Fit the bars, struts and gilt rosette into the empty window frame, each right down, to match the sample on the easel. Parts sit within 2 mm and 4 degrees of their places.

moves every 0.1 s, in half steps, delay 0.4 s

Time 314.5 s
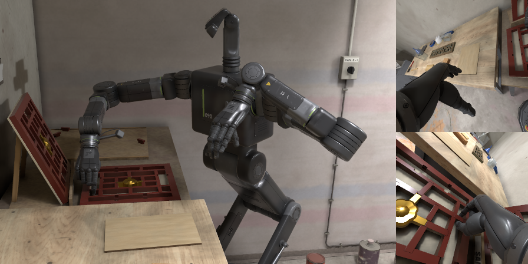C518 R418661581500600491515491401003t516534624i516560626m507545562r490543556l478542551e409604686 L522609546500600500569500572096t515512623i521394624m504394625r487393622l472396602e602596532

R476462609502558500500m499499507r500498504l501499506
R476470619502564498500r500498503
R474476623502566498500m500501504r500499503l501499503
R474482621502566498500r500500502l500500502
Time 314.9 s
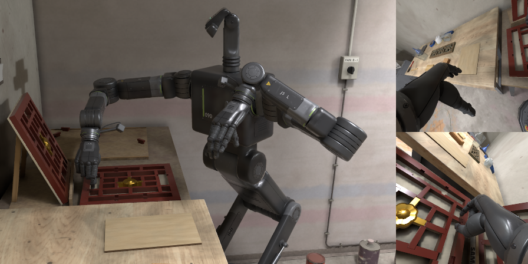C518 R417655585500600492508492401014t515527625i515568626m507545565r490541558l478540553e409600690 L522609546500600500569500572096t515512623i521394624m504394625r487393622l472396602e602596532

R472486621502566500500m500500502l500500501
R472488619502566500500r500501502
R472490621504568498500
R472492623504568496500
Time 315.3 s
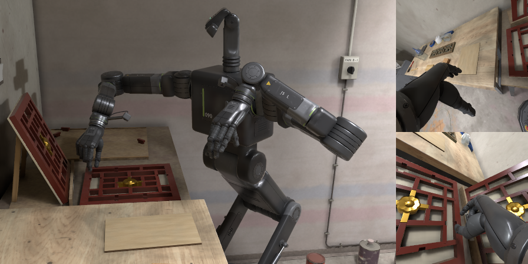C518 R412649606497600493468492406016t515526624i515569626m506543572r490539563l479539558e413596711 L522609546500600500569500572096t515512623i521394624m504394625r487393622l472396602e603596532

R472494621504566498500
R472494619502566498500
R472496621502568498500
R472496621502568498500
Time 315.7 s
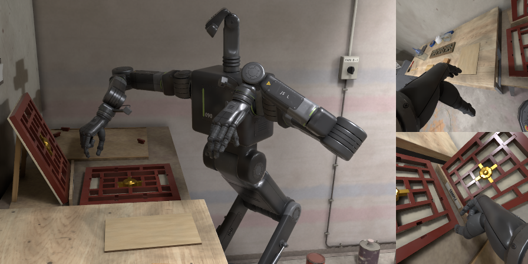C518 R407646630495600495430493429016t515525624i515569626m506543574r490540566l479539559e421594729 L522609546500600500569500572096t515512623i521394624m504394625r487393622l472396602e603596532

R472498621504566498500e550492546
R472498621502566498500e554496546
R470500621502568496500
R472500621502566496500
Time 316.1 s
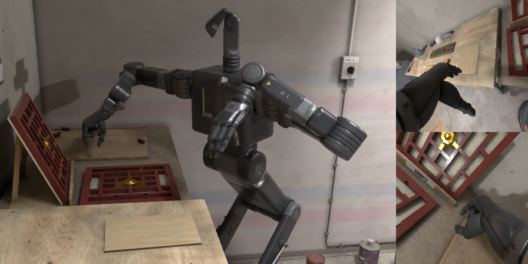C518 R401645654495600498406495466016t515525624i515569626m506543574r490540566l479539559e432591742 L522609546500600500569500572096t515512623i521394624m504394625r487393622l472396602e603596532

R472500619502566498500
R472500619500566498500
R472502619500566498500
R470504621500566498500e531500517
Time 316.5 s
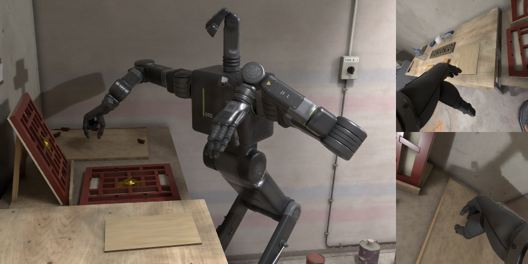C518 R396645678496600500401496511016t515525624i515569626m506543574r490540566l479539559e442589751 L522609546500600500569500572096t515512623i521394624m504394625r487393622l472396602e603596532

R470504619502568498500e518504509
R470506619500568498500e514504508
R472506619500566500500e508500504
R472508619500566500500e504500502
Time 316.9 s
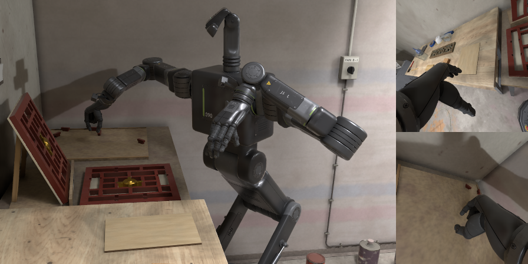C518 R391645701498600501415498553016t515525624i515569626m506543574r490540566l479539559e451587757 L522609546500600500569500572096t515512623i521394624m504394625r487393622l472396602e603596532

R472512619500566500500e496502498
R472516617500566500500e486506492
R476518607500560500500
R479524589502550500500
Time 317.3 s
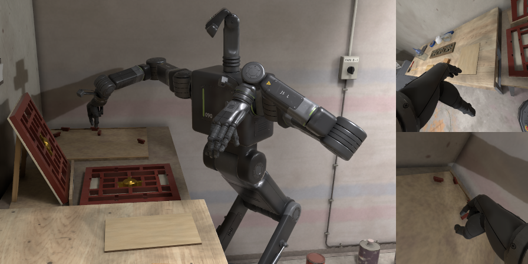C518 R385646725500600500447499584016t515525624i515569626m506543574r490540566l479539559e454588759 L522609546500600500569500572096t515512623i521394624m504394625r487393622l472396602e603596532

R486530559502532500500
R493530528502516500500
R498520508
hold
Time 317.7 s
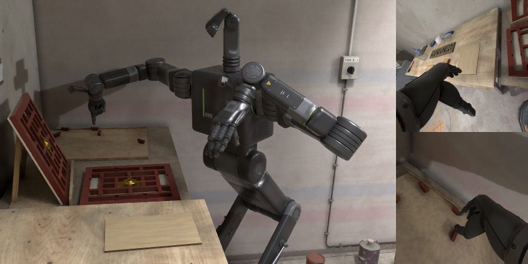C518 R380650748500600499487501599016t515525624i515569626m506543574r490540566l479539559e453588758 L522609546500600500569500572096t515512623i521394624m504394625r487393622l472396602e602596532

R500500496500500502500
R500498496
hold
R500506496t500504501i500494500
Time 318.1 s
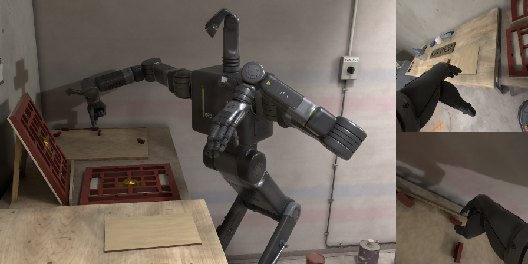C518 R378655757501600500503500600016t515525624i515569626m506543574r490540566l479539559e450589756 L522609546500600500569500572096t515512623i521394624m504394625r487393622l472396602e603596532

R498520494500502500500
R498528494t499505500i500493500
R498522494t500506500i501493500
R500510496t500506500i501493500
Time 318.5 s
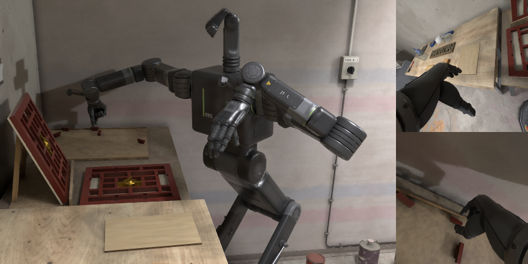C518 R378656756500600500503500600016t515525624i515569626m506543574r490540566l479539559e450589756 L522609546500600500569500572096t515512623i521394624m504394625r487393622l472396602e602596532

Rt500505500i501493500
Rt500506500i501493500
Rt500505498i501494498
Rt501510496i502490495m500500498r500500497l500500498
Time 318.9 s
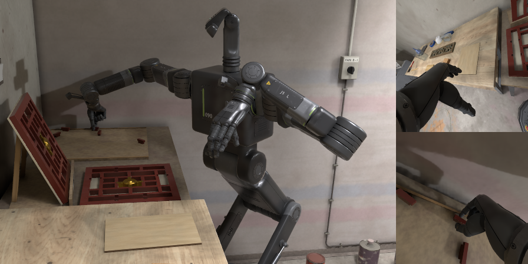C518 R378660756500600500504500600006t515531625i515561626m506543574r490540566l479539559e448589755 L522609546500600500569500572096t515512623i521394624m504394625r487393622l472396602e602596532

Rt501514495i502486494m500500497l501500497
Ri502487495m500500497r500500497
Rm500500497r500500497l501501497
R500494498m500500497r500500497
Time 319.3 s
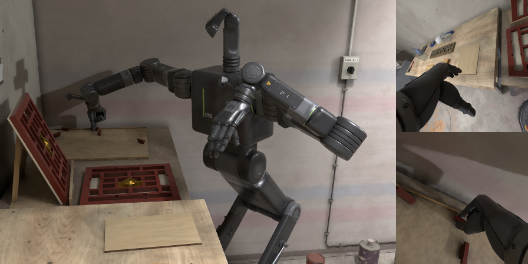C518 R378661756500600500504500600001t515534625i516557627m506543574r490540566l479539559e448589755 L522609546500600500569500572096t515512623i521394624m504394625r487393622l472396602e602596532

R500490498m500500497r500500497l500500498
R500478496m500500497r500500497l500500498
R502462496
R503452472500494502500t502514496m500500497r500501498l500501498
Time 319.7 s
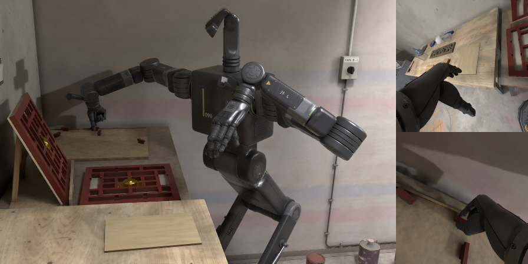C518 R378661756500600500504500600000t515535624i517556626m506543570r490540562l479540556e448589755 L522609546500600500569500572096t515512623i521394624m504394625r487393622l472396602e602596532

R508450434500484502500
R512456394500474502500e496506498
R517464367500468502500m500501498r500501499l500501499e490508494
R521474357498466502500
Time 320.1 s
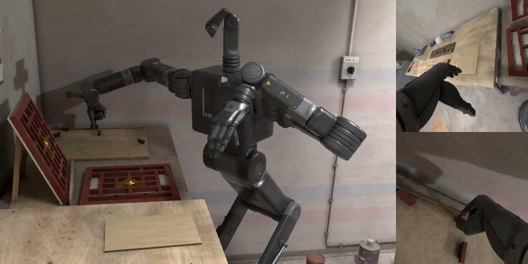C518 R378657756500600500504500600000t515535624i517556626m506544567r490540559l479540553e449589756 L522609546500600500569500572096t515512623i521394624m504394625r487393622l472396602e602596532

R525482355498464502500
R527484357496464502500t503513496m500501499r499501499l500500499
R531488357496464500500
R535490357496464500500
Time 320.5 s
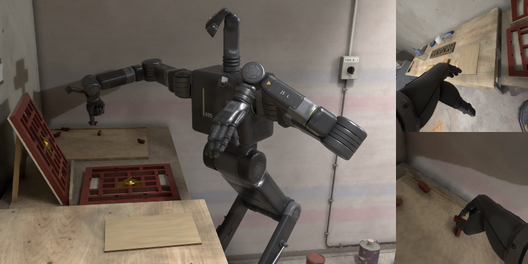C518 R380649739498600499489500599000t515535625i517557626m506544564r490541557l478541552e449589756 L522609546500600500569500572096t515512623i521394624m504394625r487393622l472396602e603596532

R539492357496462500500
R541492358496462502500
R543494360496464500500
R547494362496464500500
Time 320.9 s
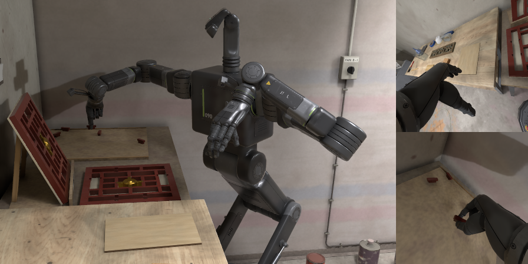C518 R385646711497600497466502594001t516535625i517557626m506545563r490542556l478542551e442590751 L522609546500600500569500572096t515512623i521394624m504394625r487393622l472396602e602596532

R549496362496462500500e433506416
R553496364496462500500e437504408
R555496366494464500500e441498400
R561500368494464500500e446506390
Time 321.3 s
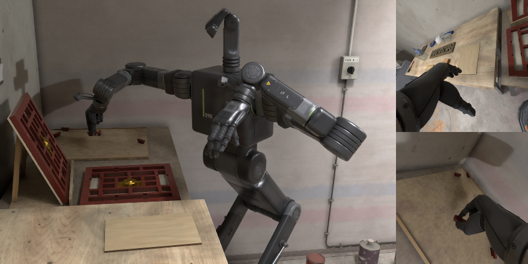C518 R393644684497600494444503583001t516535625i517557626m506545563r490542556l478542551e430591741 L522609546500600500569500572096t515512623i521394624m504394625r487393622l472396602e602596532

R564498370494464500500e454506382
R568500370496462498500e462488373
R570500372496462498500e470460373
R572500375496462500500e481450369
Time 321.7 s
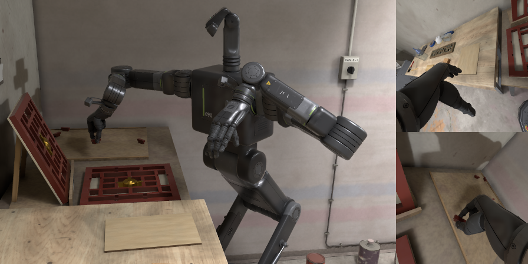C518 R403644657498600491425504566001t516535625i517557626m506545563r490542556l478542551e418593723 L522609546500600500569500572096t515512623i521394624m504394625r487393622l472396602e603596532

R574500377494464500500e493466368
R578502379496464498500e504486370
R580506381496464496500e512500376
R582506383496462498500e520504381
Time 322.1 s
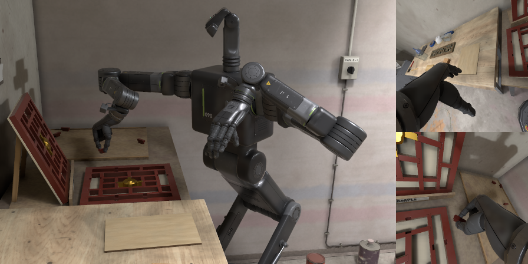C518 R416644632501599488411506545001t516535625i517557626m506545563r490542556l478542551e410590698 L522609546500600500569500572096t515512623i521394624m504394625r487393622l472396602e603596532

R584508385494464498500e528506385
R588510387494464498500e536508387
R590514391496464496500e542510394
R586516397496466496500e547512404
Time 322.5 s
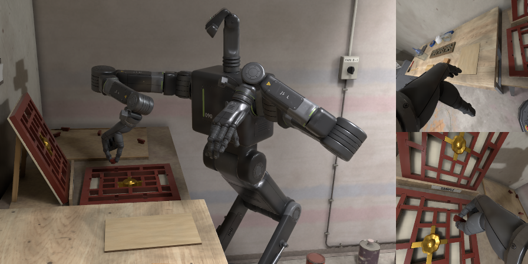C518 R431645608504599487403507522001t516535625i517557626m506545563r490542556l478542551e410586672 L522609546500600500569500572096t515512623i521394624m504394625r487393622l472396602e602596532

R581520407496470498500e549516414
R564528432496476498500e540520437
R541534459496484498500
R515528483
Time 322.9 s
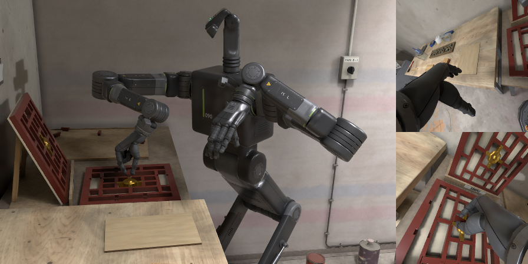C518 R448647586509599486400509498001t516535625i517557626m506545563r490542556l478542551e416587650 L522610546500600500569500572096t515512623i521394624m504394625r487393622l472396602e602596532

R502514496
R500504502
hold
hold
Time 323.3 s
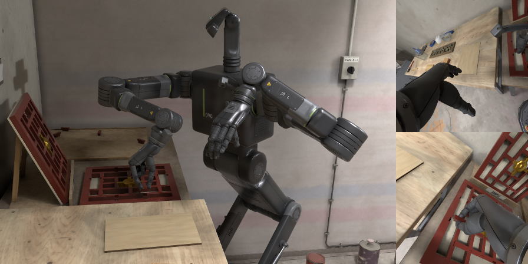C518 R462653571513598487402510481001t516535625i517557626m506545563r490542556l478542551e424591636 L522610545500600500569500572096t515512623i521394624m504394625r487393622l472396602e602596532

hold
hold
hold
R498504502502500496500
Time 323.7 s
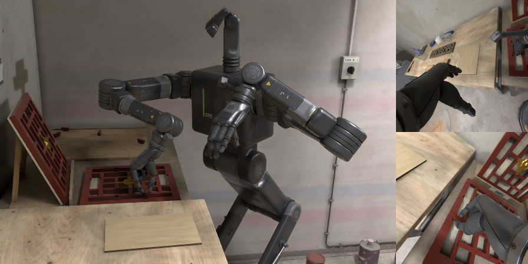C518 R462655570513598486403510480001t516535625i517557626m506545563r490542556l478542551e425592636 L522609546500600500569500572096t515512623i521394624m504394625r487393622l472396602e602596532

R498510502506500494500
R498512506508500496500
R498508508508500500500
R500510506514500504500
R502512500520498505500
